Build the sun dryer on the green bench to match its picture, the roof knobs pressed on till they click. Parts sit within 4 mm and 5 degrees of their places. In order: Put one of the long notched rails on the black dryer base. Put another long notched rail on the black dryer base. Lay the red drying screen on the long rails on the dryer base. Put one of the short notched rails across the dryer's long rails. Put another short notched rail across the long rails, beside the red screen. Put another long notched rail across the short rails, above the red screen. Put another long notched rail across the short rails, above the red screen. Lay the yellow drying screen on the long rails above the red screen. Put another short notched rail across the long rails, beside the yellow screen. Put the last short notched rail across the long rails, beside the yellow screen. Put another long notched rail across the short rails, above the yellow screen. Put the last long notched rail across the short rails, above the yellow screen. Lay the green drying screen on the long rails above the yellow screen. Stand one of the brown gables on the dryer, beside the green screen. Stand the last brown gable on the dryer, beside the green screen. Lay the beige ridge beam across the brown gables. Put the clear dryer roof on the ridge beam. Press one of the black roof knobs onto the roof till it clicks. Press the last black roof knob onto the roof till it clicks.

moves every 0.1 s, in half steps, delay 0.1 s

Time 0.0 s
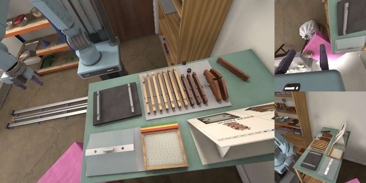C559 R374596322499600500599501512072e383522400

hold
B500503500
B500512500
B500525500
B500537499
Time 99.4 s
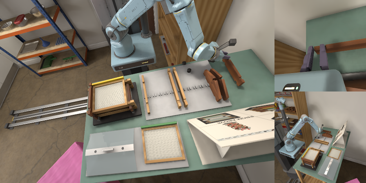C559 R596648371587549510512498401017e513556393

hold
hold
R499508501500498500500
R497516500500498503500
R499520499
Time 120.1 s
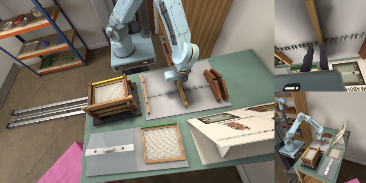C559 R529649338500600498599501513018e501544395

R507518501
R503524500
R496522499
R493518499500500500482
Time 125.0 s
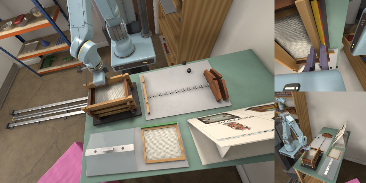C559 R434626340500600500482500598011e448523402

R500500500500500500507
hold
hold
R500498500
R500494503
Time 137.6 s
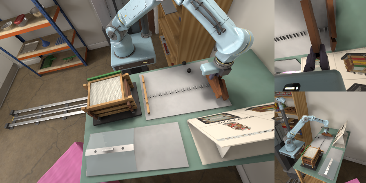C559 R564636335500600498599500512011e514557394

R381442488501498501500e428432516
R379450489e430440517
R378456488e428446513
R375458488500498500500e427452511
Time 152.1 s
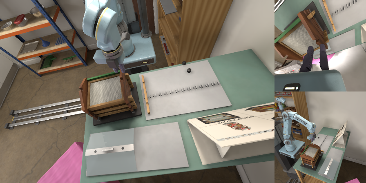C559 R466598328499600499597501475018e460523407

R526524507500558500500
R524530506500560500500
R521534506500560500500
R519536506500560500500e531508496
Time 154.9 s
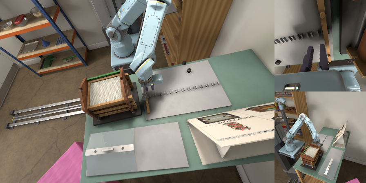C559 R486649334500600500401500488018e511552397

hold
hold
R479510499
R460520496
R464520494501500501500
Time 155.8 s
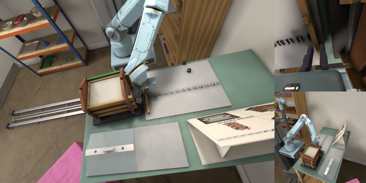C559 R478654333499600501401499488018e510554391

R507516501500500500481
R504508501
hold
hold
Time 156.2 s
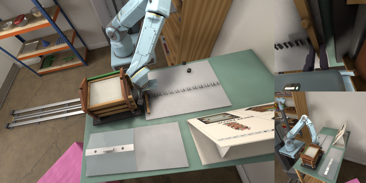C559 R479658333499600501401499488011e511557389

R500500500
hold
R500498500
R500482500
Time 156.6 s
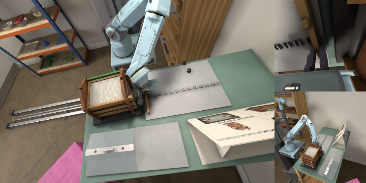C559 R479658333499600501401499488011e511557389

R500460500
R500426500
R500398500500498500500
R499380501500486500500
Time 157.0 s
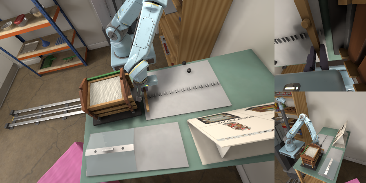C559 R479646333499600500401499487011e508551394

R497378500500474500500
R491392498501460501500
R486412495501448501500
R479420494500440500500
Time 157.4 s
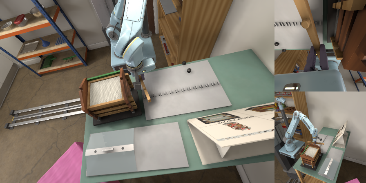C559 R478621333499600500407499464011e497538405

R473426494500440500500
R464434491500442500500
R457440488500442500500
R446448485500442500500
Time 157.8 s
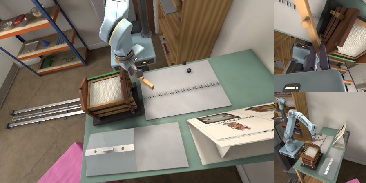C559 R471606331499600500432499427011e481529408

R439458484500442500500
R434470483501442501500
R430480482500442500500
R426492480500442500500
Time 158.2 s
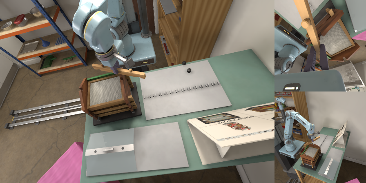C559 R457597328499600500470500405011e470525406

R424500482499444501500
R430510482499448501500
R439518484500458500500
R457526488500474500500
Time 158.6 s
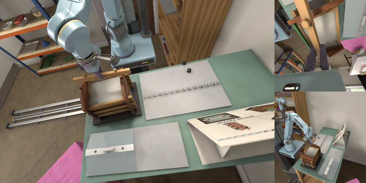C559 R442598323499600499510500401011e463525401

R479526494
R493520499
hold
R500502500
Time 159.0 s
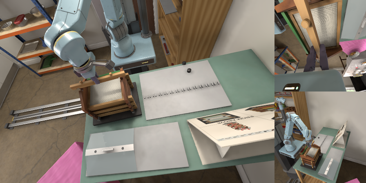C559 R437603322499600499518500402011e462527397

hold
hold
R500512500
R500524500503502500500
R500528500
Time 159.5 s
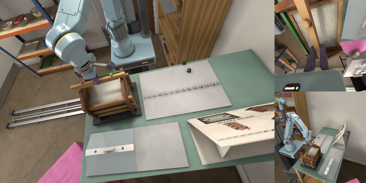C559 R437605322499600500517500402011e462527396

R500524500
R499520501
R497518500
R500514500
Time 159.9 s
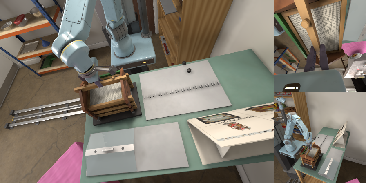C559 R437610322499600501517501401011e463528394

R500512500
hold
hold
R500502500
R500500500
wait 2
R500500500500500500510
R500500500500500500507
hold
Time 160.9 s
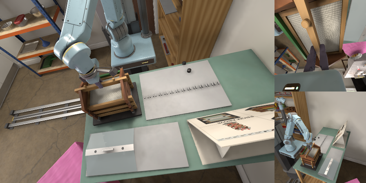C559 R437611322498600500517501401011e464529393

hold
hold
hold
hold
hold
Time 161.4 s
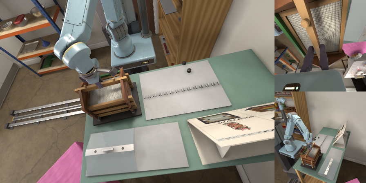C559 R437611322498600500517501401018e464529393

R501498499
R501494496
R501482496
R500462494
R500462470
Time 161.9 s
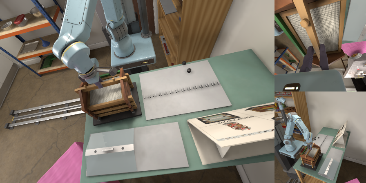C559 R437609321498600501517501401018e464529393

R499480428
R500512400500502500500
R499538392499504499500e516566397
R499554395499504499500
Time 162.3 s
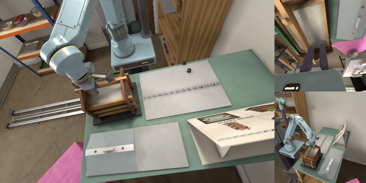C559 R437605308498600501516501401018e465534383

R497562397500504500500
R497566400497504500500
R498570402497506500500
R499572404
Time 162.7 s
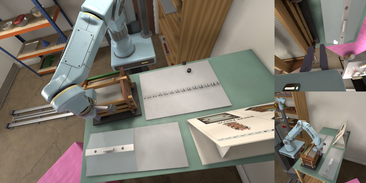C559 R437618286498600500513501401018e466551361

R498574405499504499500
R499572412499504499500
R498568425
R498554449
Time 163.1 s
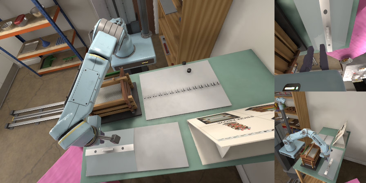C559 R437633266498600501510501400018e460573344

R499540472497500500500
R500526489
R500514497
hold
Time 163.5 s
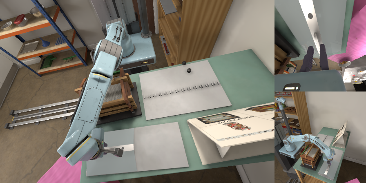C559 R437642259498600500510500400018e456584338

R500502500
hold
hold
hold
R501518501
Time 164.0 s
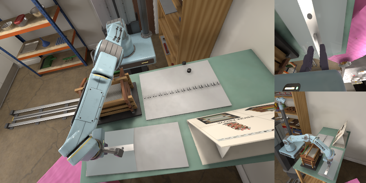C559 R437643258498600499510500400018e456584338

R501534501
R502534504
R500522508500500500482
hold
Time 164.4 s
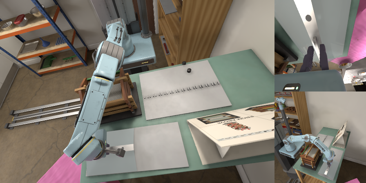C559 R437648259498600499510500400018e457585338

hold
R500500500
hold
hold
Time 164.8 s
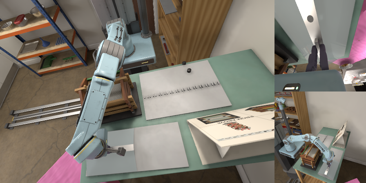C559 R437649260498600499510500400007e458585338

R500498500
R500484500
R500462500497500500500
R500430500492500500500
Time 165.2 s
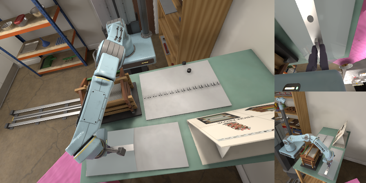C559 R437648260498600499510500400007e458584338

R501402501490500499500
R499384510492500500500
R498380523
R502386540503498500500
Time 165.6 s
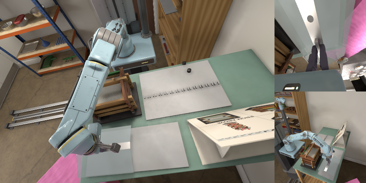C559 R437629261498600493510493401007e458573343

R501392555508496500500e506444535
R500402571511496500500e512436546
R502410583508496500500e517422562
R501422596506496500500
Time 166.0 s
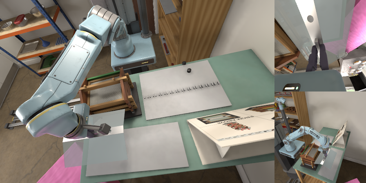C559 R437606272498600497512498401007e459559352

R500434603503496500500
R501448610501494501500
R500462617
R502484619501496501500
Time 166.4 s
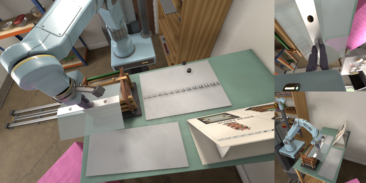C559 R437591294499600499515499401007e463540373

R502504619
R502530598
R500550571
R500550535
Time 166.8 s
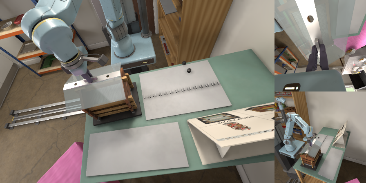C559 R437591318498600498517499401007e461527396

R500534511
R501520501
R500510500
hold
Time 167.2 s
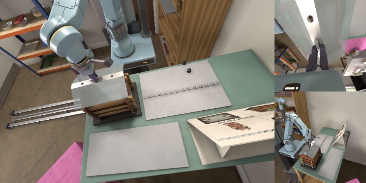C559 R437600322498600499517500401007e461526398

R500500500
hold
hold
R501508501
R501516501500498497500
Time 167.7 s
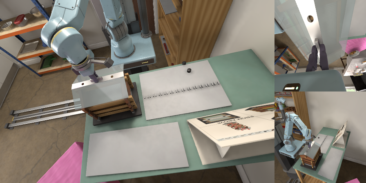C559 R437600322498600499517500401007e461526398

R501518499
R500516500
R500514500
R500514500
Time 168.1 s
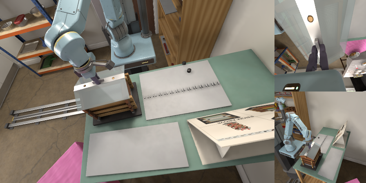C559 R437604323499600499518499402007e461526397

R500512500
R500506500
hold
hold
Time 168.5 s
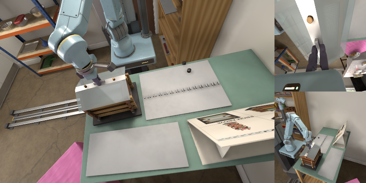C559 R437606322499600499518499402007e462527396

hold
hold
hold
R500502500501500499511
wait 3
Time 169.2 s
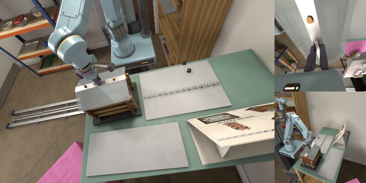C559 R437606322499600500518500402016e462527396

R500498500
R501494496
R505480494
R511462500
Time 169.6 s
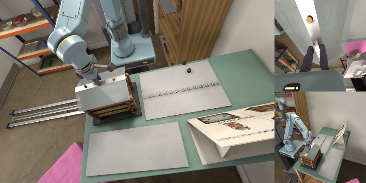C559 R437606322499600500518500402018e462527395

R537460513
R575476528e513486548
R605498537
R611516540500502500500
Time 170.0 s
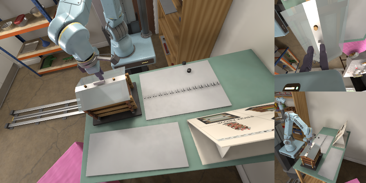C559 R446599325500600500518500402018e462525402

R613526539500502500515
R611532540
R609536538500502500500
R608538537
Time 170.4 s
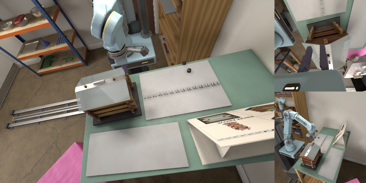C559 R471604333499600499517499401027e466523410

R608542537500502500500
R606544538
R605546540500502500500
R605548537e564522507
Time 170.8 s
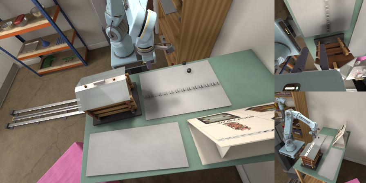C559 R494613342499600499515499401033e474525413

R603548536501502499500
R603550536
R600554536500502500500
R602558534
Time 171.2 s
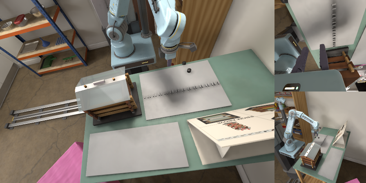C559 R517624350499600499513499401033e488530414

R598558533
R595564533
R580570528
R553572516
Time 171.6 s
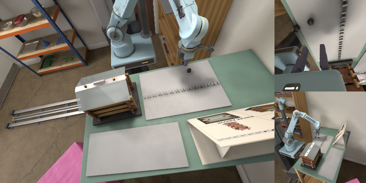C559 R539637358499600499513499401033e504540416

R526564507
R510548504
R500528500
R499512499
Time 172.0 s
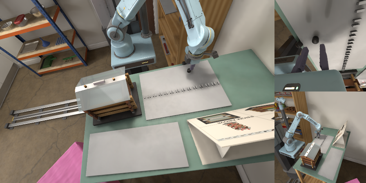C559 R547651361499600499513499401033e513548415

R499506499500502500500
hold
hold
hold
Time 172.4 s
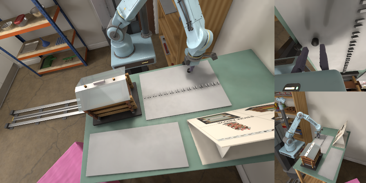C559 R546653361499600499512499401033e514549414

R500518500
R500534500
R499534504
R499524507500500500467
